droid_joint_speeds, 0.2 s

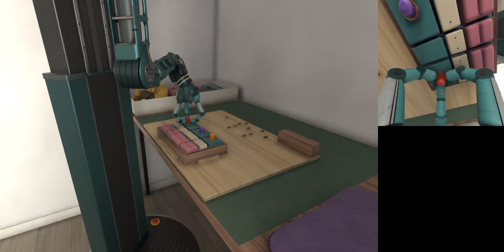R joints -101 -9 105 -40 -100 -89, 101 247 60, -1 -1 -100, -100 -8 1, 23, tips 0 -20 135, 17 10 135, -17 10 136. Torso joints 765. Base. Camera 488 -470 374, -44 82 -37, 89 46 -2

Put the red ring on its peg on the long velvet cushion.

[0.00, 0.00, 0.00, 0.00, 0.00, 0.00, 0.67, 0.000, -0.055, 0.018, 0.052, 0.029, 0.027, -0.051, 0.028, 0.030, 0.000, 0.000, 0.000, 0.00]
